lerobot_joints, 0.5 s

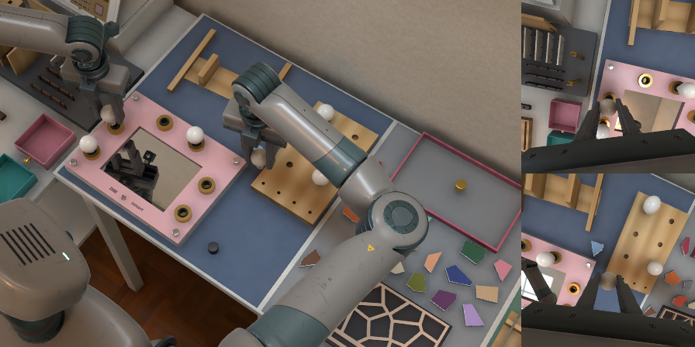R joints 83 18 -80 98 84 -99 69, 590 -25 880, 0 0 -100, 15 -99 0, 36. L joints 115 54 -125 118 96 -71 74, 527 316 866, 0 0 -100, 27 -96 0, 37. Torso joints 619. Base. Camera -43 -431 2226, 40 25 -88, 51 -86 -2
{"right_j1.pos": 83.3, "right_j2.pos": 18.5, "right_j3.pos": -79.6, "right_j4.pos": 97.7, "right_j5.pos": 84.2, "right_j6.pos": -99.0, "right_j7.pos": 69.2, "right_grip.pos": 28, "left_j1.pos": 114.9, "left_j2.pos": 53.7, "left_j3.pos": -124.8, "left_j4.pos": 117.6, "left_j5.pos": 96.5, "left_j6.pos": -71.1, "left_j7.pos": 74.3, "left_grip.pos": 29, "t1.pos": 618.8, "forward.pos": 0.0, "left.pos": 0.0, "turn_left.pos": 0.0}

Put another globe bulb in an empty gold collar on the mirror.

{"right_j1.pos": 81.6, "right_j2.pos": 10.1, "right_j3.pos": -80.8, "right_j4.pos": 104.7, "right_j5.pos": 83.3, "right_j6.pos": -99.1, "right_j7.pos": 77.7, "right_grip.pos": 25, "left_j1.pos": 114.9, "left_j2.pos": 53.6, "left_j3.pos": -124.7, "left_j4.pos": 117.6, "left_j5.pos": 96.5, "left_j6.pos": -71.1, "left_j7.pos": 74.4, "left_grip.pos": 25, "t1.pos": 618.8, "forward.pos": -0.1, "left.pos": -0.1, "turn_left.pos": 0.0}
